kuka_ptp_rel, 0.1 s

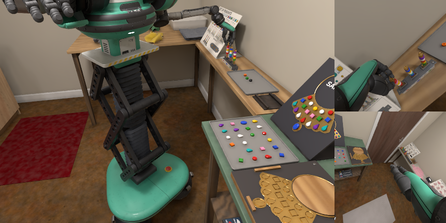R joints 66 111 -33 127 103 -76 25, 342 -378 1263, 0 0 -100, 100 0 0, 30, tips 55 104 74, 27 143 97, 5 153 102, -18 145 97, -40 123 85. L joints -49 24 74 92 66 -58 -18, 58 724 919, 0 0 -100, -72 -69 0, 4, tips 14 -38 123, 21 -61 126, 4 -53 124, -13 -52 122, -27 -54 110. Torso joints 353. Base. Camera 799 -507 1334, -62 57 -55, 70 72 -4

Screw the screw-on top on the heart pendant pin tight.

R: GRIP(29.4)
L: PTP_REL {A1 0.18, A2 2.15, A3 0.40, A4 -4.06, A5 5.70, A6 -2.80, A7 -10.47}
L: GRIP(0.0)
